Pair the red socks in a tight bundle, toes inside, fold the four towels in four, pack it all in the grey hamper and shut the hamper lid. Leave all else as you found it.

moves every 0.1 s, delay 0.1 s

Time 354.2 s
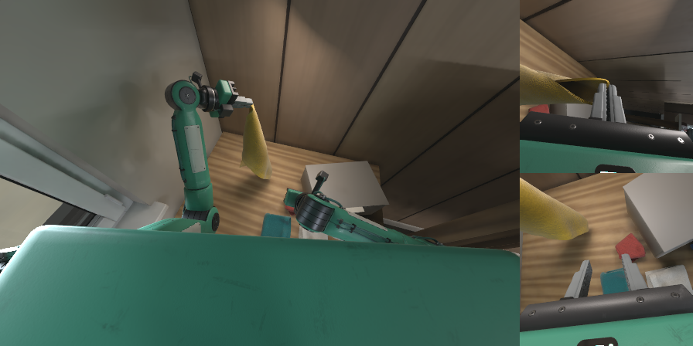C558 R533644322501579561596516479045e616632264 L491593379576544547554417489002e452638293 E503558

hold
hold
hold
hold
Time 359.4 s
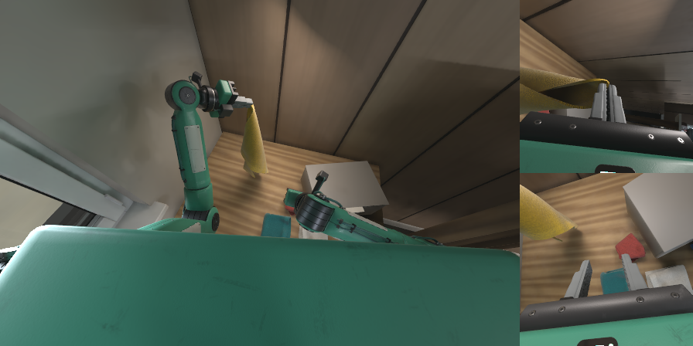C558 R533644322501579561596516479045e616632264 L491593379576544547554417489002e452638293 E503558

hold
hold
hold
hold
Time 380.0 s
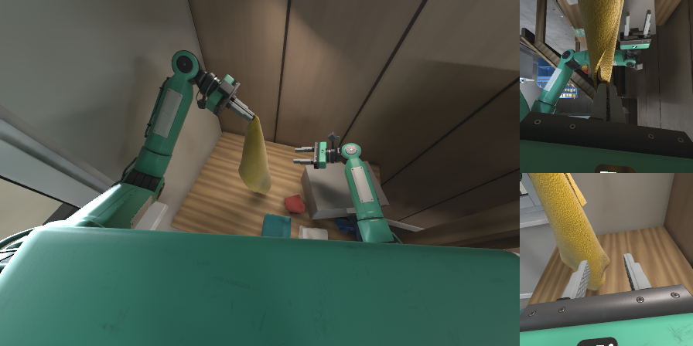C558 R537650371407531521522500598051e593643266 L493593361580553471543486589002e409617313 E503558

hold
hold
hold
hold
hold
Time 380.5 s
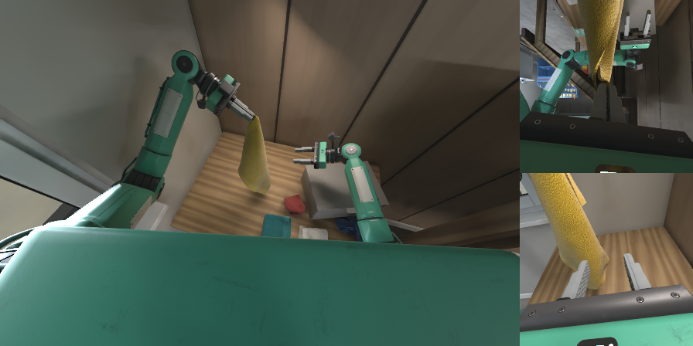C558 R537650371407531521522500598051e593643266 L493593361580553471543486589002e409617313 E503558

hold
hold
hold
hold
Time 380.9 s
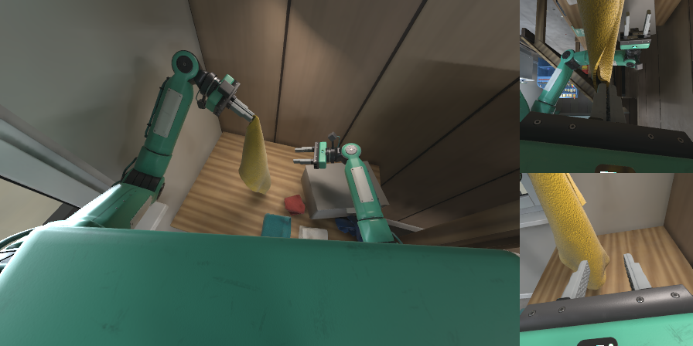C558 R537650371407531521522500598051e593643266 L493593361580553471543486589002e409617313 E503558

hold
Le508502501
Le520508499
Le530513498
Le534513497
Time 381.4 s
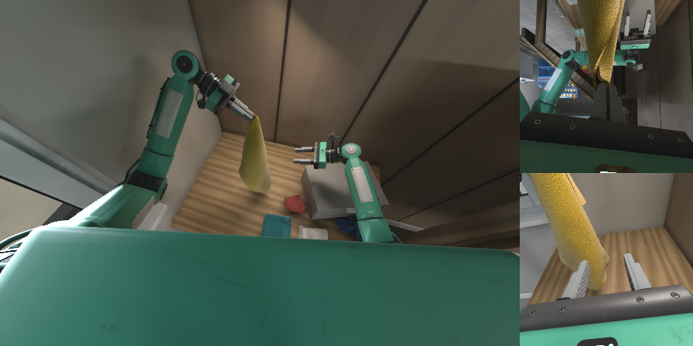C558 R537650371407531521522500598051e594643266 L493593361580553471542486589002e413619312 E503558

L500499499e533510498
Le522505499
hold
hold
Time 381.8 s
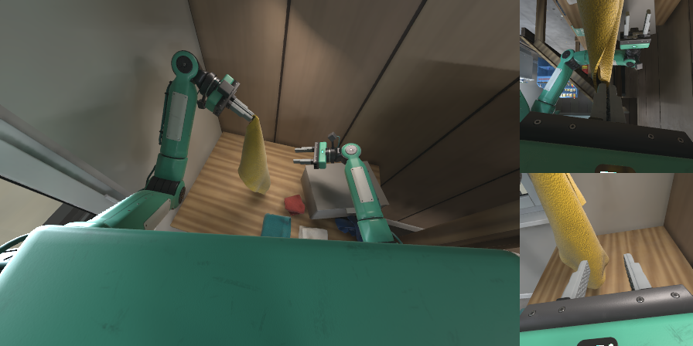C558 R537650371407531521522500598051e593643266 L493593361580553470543486589002e424624311 E503558

hold
hold
hold
hold
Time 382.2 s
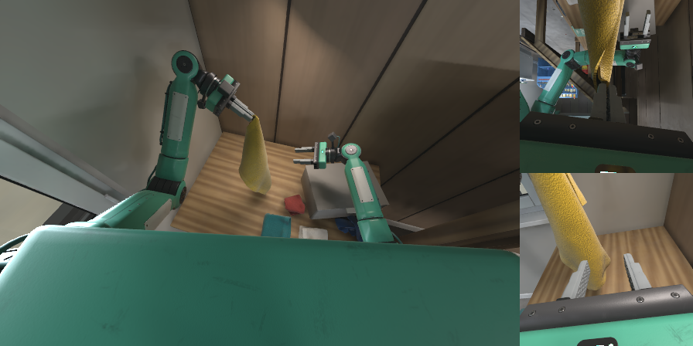C558 R537650371407531521522500598051e593643266 L493593361580553471543486589002e425624311 E503558

hold
hold
hold
hold
hold
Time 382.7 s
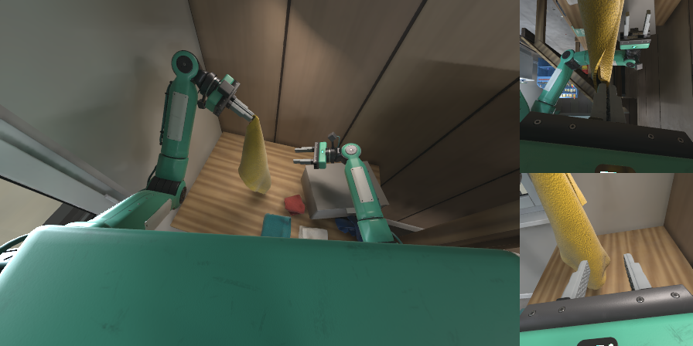C558 R537650371407531521522500598051e593643266 L493593361580553471543486589002e425624311 E503558

hold
hold
hold
R502499493496504497497 L498499504504497499500e489498500
R504499488491508493500 L497499509508493499500e478497498
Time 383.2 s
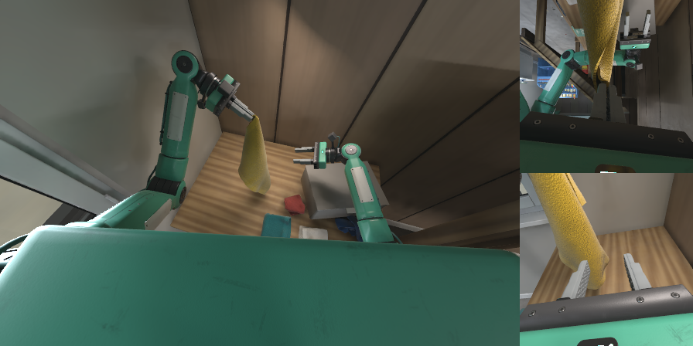C558 R537650371407531521522500598051e593643266 L493593361580553471542485589002e425624311 E503558

R505499485488510491500e509502484 L495499511510490499500e472496497
R505499484488511491500 L496499512510490498500e474497496
R505500484489511492500 L497499514509490498500e483499496
R504500485489511492497 L499499515509490498500
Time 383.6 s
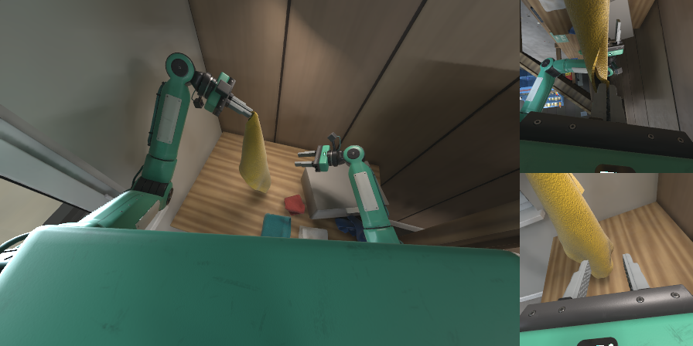C558 R540650365416546528537512592048e597644260 L492593367583555489530473591002e415622310 E503558

R505501485488510492500 L500499514509490498500
R505500484488510492500 L501499514510490498500
R504501483490511491500 L502499515510489500500
R503501482491511491500 L502499515511489501500
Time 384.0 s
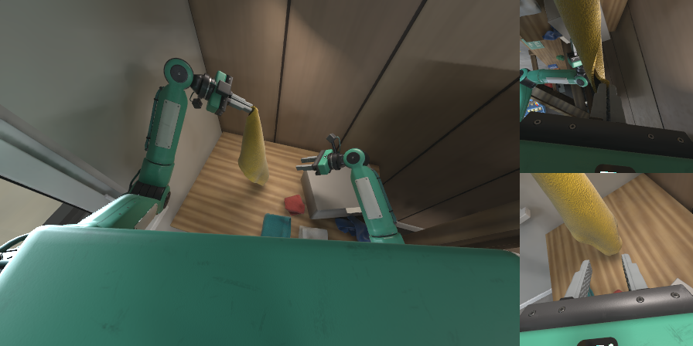C558 R541651359427560531553522582045e601643254 L492593374584553508516460590002e413624307 E503558

R503502481492511491500 L503500516511488502500
R504503480492511490500 L504500517511487503500
R503504480492512490500 L504500518512486504500
R503504480493512490500 L504499517512486504500
